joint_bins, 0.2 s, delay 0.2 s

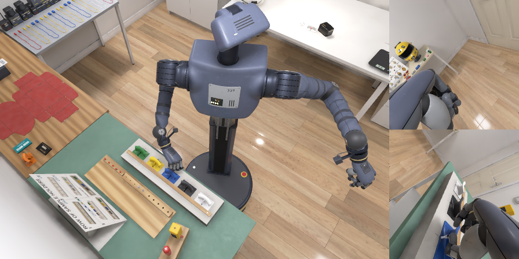R joints -47 14 6 110 -108 35 73, 232 -224 86, 39 -5 -92, 49 86 16, 4, tips 18 33 106, 18 61 108, 6 43 74, -9 40 66, -21 39 59. L joints -44 42 53 125 40 -75 36, 302 565 343, 1 0 -100, -75 -67 0, 0, tips 21 -44 80, 18 -47 124, 6 -44 74, -10 -40 66, -22 -38 60. Torso joints 940. Base. Camera 836 36 1444, -53 -12 -84, -17 98 -3

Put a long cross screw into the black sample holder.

127 128 128 129 128 128 128 12 128 128 128 128 128 128 128 128 128 128 128 128 128 128 128 128 127 129 128 128 128 127 0 128 128 128 128 128 128 128 128 128 128 128 128 128 128 128 128 128 128 128
